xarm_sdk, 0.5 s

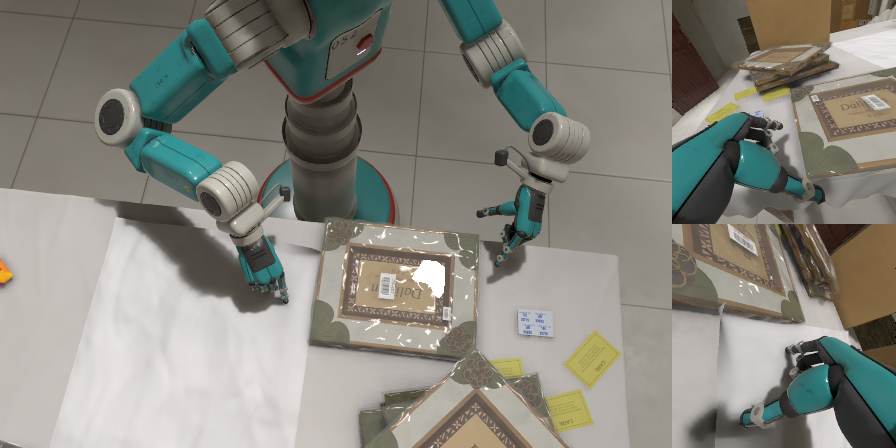R 272 -289 8, 1 0 -100, 98 -18 1, 48, tips 12 -9 81, 10 69 82, 4 29 49, -7 26 44, -14 26 40. L 425 -18 38, -26 -59 -77, -91 42 -1, 47, tips 10 8 81, 10 -69 82, 4 -29 50, -7 -26 44, -14 -25 40. Camera 548 -389 849, -31 24 -92, 62 79 0
right.set_servo_cartesian([272.1, -289.0, 7.6, 179.6, -0.1, 79.8])
right.set_gripper_position(645)
right.move_thumb(12.5, -8.9, 80.8)
right.move_index(9.9, 69.5, 81.7)
right.move_middle(4.2, 28.9, 49.2)
right.move_ring(-6.6, 26.4, 44.0)
right.move_little(-14.4, 26.3, 39.5)
left.set_servo_cartesian([425.4, -18.0, 38.2, -178.9, -40.0, -115.9])
left.set_gripper_position(626)
left.move_thumb(10.0, 7.6, 81.2)
left.move_index(9.8, -69.4, 81.8)
left.move_middle(3.7, -28.7, 49.6)
left.move_ring(-6.8, -26.3, 43.7)
left.move_little(-14.0, -25.3, 39.7)

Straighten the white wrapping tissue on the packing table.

right.set_servo_cartesian([267.2, -293.5, 5.0, 179.3, 0.0, 79.9])
right.set_gripper_position(442)
right.move_thumb(7.6, -3.5, 82.5)
right.move_index(9.8, 69.4, 82.1)
right.move_middle(4.5, 28.7, 49.4)
right.move_ring(-6.1, 26.2, 44.2)
right.move_little(-14.3, 25.7, 40.2)
left.set_servo_cartesian([425.5, -18.3, 38.0, -179.0, -39.9, -115.8])
left.set_gripper_position(629)
left.move_thumb(9.9, 7.6, 81.3)
left.move_index(9.8, -69.4, 82.1)
left.move_middle(3.7, -28.4, 50.0)
left.move_ring(-6.9, -26.4, 43.5)
left.move_little(-13.7, -25.3, 39.7)
